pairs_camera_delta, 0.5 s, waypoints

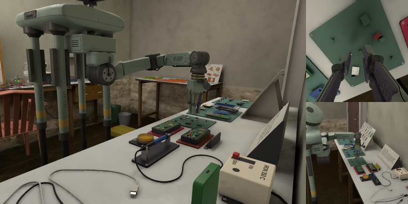R 205 38 962, -4 98 20, -92 4 -39, 23. Base. Camera 289, 3 -98 -21

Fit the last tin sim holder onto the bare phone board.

position x=+18 y=+19 z=+23 rotation rx=+0.4 ry=-8.7 rz=-2.2 | base forward=+0 left=+0 turn_left=+0.0
